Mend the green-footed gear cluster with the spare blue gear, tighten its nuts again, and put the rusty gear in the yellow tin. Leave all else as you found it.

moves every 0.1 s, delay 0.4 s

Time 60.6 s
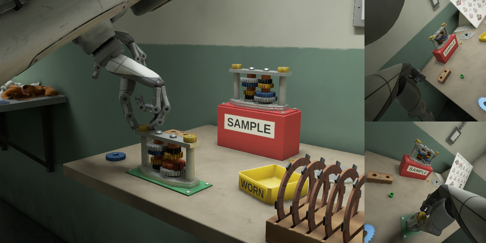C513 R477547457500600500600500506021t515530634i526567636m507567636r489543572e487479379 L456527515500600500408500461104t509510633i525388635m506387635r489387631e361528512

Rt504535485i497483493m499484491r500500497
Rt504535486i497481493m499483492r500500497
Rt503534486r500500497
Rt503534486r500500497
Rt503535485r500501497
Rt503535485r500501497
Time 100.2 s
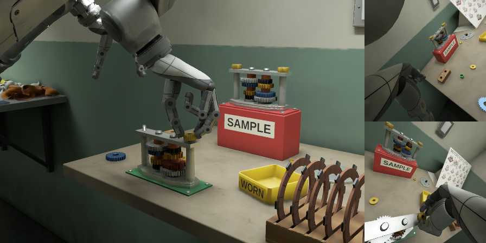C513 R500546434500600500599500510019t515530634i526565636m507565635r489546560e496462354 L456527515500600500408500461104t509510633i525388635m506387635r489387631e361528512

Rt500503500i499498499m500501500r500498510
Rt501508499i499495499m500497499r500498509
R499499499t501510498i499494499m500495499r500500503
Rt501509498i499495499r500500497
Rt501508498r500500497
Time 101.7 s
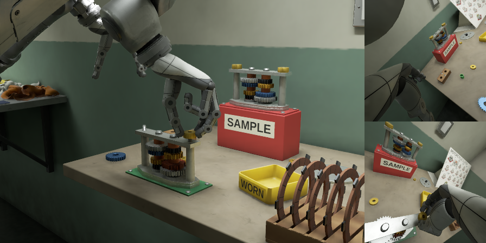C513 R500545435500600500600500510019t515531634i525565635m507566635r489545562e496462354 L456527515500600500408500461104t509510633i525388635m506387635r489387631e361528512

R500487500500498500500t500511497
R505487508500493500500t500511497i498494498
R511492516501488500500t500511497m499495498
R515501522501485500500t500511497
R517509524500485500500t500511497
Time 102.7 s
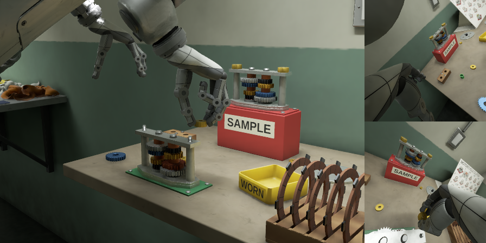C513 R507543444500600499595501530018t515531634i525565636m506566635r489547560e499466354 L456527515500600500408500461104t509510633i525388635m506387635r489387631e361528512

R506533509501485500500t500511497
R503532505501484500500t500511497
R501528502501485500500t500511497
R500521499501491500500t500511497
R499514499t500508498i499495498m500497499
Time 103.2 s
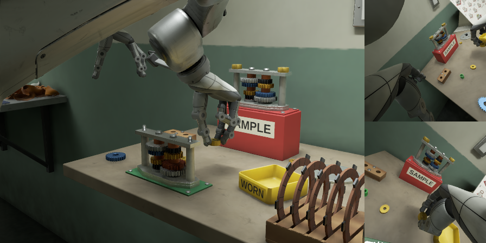C513 R514558454500600499581501559018t515531634i525565636m506566635r489547560e507481357 L456527515500600500408500461104t509510633i525388635m506387635r489387631e361528512

R498506499t500503500i500498500m500499500
R499501499500501500500t500499500i500501500m500501500
hold
R499499498500500500500i500501500m500501500
Rt500499500i500501500m500501500
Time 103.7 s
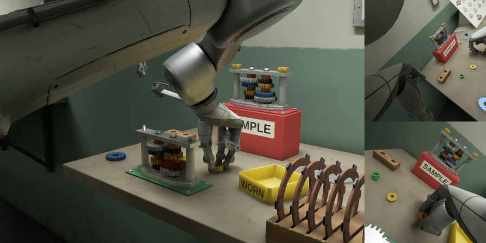C513 R515570456500600500570500572018t515531634i525565636m506566635r489547560e510489356 L456527515500600500408500461104t509510633i525388635m506387635r489387631e361528512

Rt500497500i500503500m500503500
Rt499495500i500508500m500507500r500498503
Rr500497507
Rt500499500r500497507
R500498499t500501500i500501499r500499506
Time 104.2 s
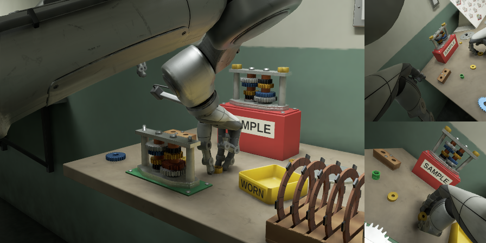C513 R515570456500600500570500571022t515529634i526567636m506568635r489547560e510489356 L456527515500600500408500461104t509510633i525388635m506387635r489387631e361528512

R500492499t500502500r500499504
R499484499t500501500i500501500m500502500r500500503
R497473498t500498500i500503500m500503500r500500502
R495463497
R490457495r500500501
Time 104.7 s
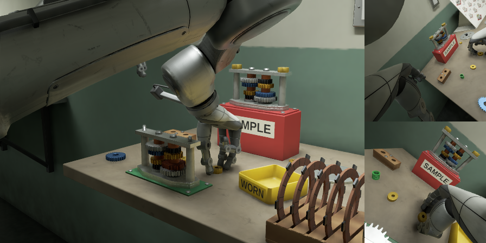C513 R515570456500600500570500571033t514526634i526575635m506574635r489544568e510488356 L456527515500600500408500461104t509510633i525388635m506387635r489387631e361528512

R484455493
R476459490
R467466487
R461478484e487475495
R458491483
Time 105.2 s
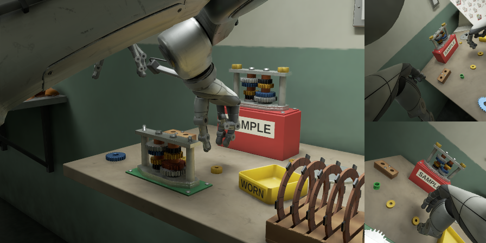C513 R512553455500600500570500571037t514524634i526577635m506577635r489544571e508478352 L456527515500600500408500461104t509510633i525388635m506387635r489387631e361528512

R465506486
R477518491
R489524495
R496522497t500502500i500499500m500498500
R499513498t501505500i500496500m500495500
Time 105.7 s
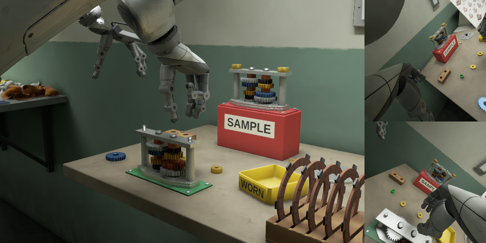C513 R493541448500600500570499571037t514524634i526577635m506577635r489544571e502466349 L456527515500600500408500461104t509510633i525388635m506387635r489387631e361528512

R499504499t501505500
R499500499t501504500i500496500m500496500
Rt500501500i499500500m500499500
Rt500507498i499498499m500497498r500500498
Rt501514497i499495499m500494498r500500497
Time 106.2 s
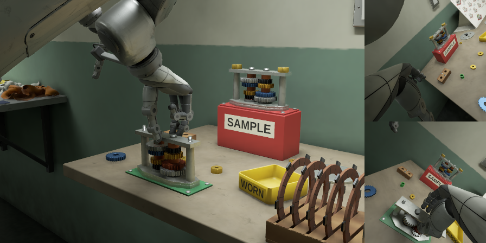C513 R489551446500600500570500571031t515527634i526575635m506574635r489544571e502469352 L456527515500600500408500461104t509510633i525388635m506387635r489387631e361528512

Rt501516495i500493498m500493497r500500497
Rt501516496m500492498r500500497
Rt501516496i500493499r500500497
Rt501516496r500500497
Rt501516496r500500497
R500498499t501516495i499494498r500501497
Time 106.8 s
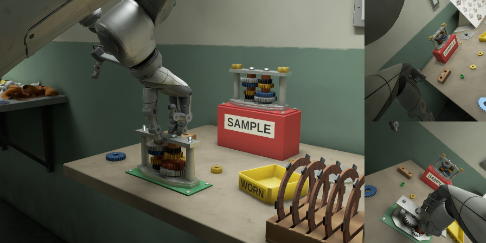C513 R488551446500600500570500571025t515531634i525571635m507571635r489544568e502469352 L456527515500600500408500461104t509510633i525388635m506387635r489387631e361528512

R500495499t501516495r500501497
R500489499t501516495r500501497
R499481499t501516495r500501498
R501477500t501516495
R506481506t501516495r500502499
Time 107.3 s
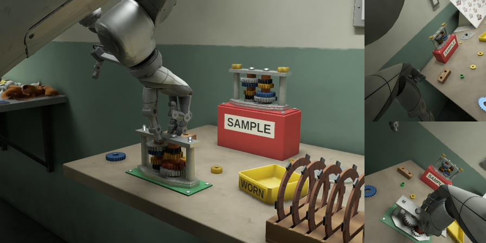C513 R488551446500600500570500571024t515530634i526571635m507571635r489544564e502469352 L456527515500600500408500461104t509510633i525388635m506387635r489387631e361528512

R513489513t501515496
R521501521t501515496
R526511526t501515496
R525522526t501515496
R522530523t501515496
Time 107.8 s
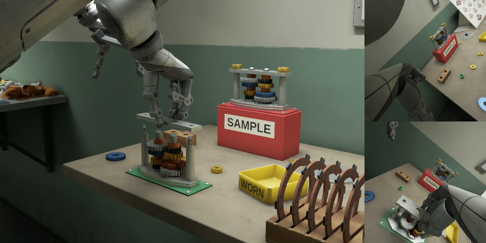C513 R490541448500600500570500571024t515531633i525571635m507571635r489546561e501467351 L456527515500600500408500461104t509510633i525388635m506387635r489387631e361528512

R517537517t501515496e502527519
R512540511t501515496
R506535505t501515496
R502528501t501515496
R500520499t501515496
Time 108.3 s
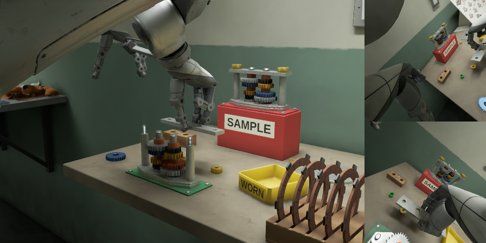C513 R503552462499600499570501571024t515531634i525571635m507571635r489547560e503480361 L456527515500600500408500461104t509510633i525388635m506387635r489387631e361528512

R499513499t501511497i499495499m500494498
R499506499t500504499i500498499m500498499
Rt500499500i500501500m500501500
hold
Ri500501500m500501500
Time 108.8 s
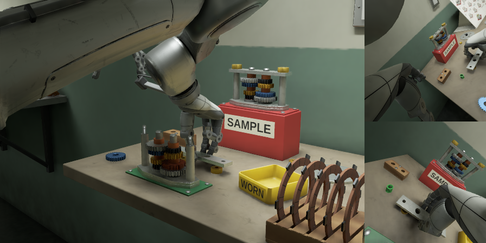C513 R506568464499600500570501571024t515531634i525571635m507571635r489547560e504487365 L456527515500600500408500461104t509510633i525388635m506387635r489387631e361528512

Rt500499500i500501500m500501500
Rt500497500i500503500m500503500
Rt499496500i500503500m500504500
Rm500504500r500499502
R499497499m500502500r500498506
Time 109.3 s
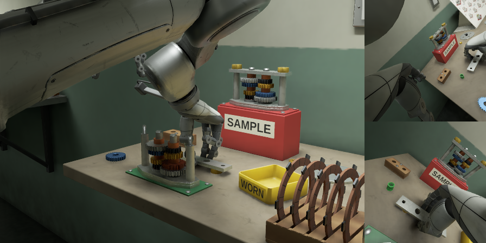C513 R506569464500600500570500571028t515529634i525573635m507573635r489547560e504488365 L456527515500600500408500461104t509510633i525388635m506387635r489387631e361528512

R499490499i500501500r500497507
R499481498t500501501i500500501m500498500r500498509
R497467497t500500501m500499500
R494456495t500505499i500499500m500498499r500500502
R487452489t500502500i500498500m500499500r500500501
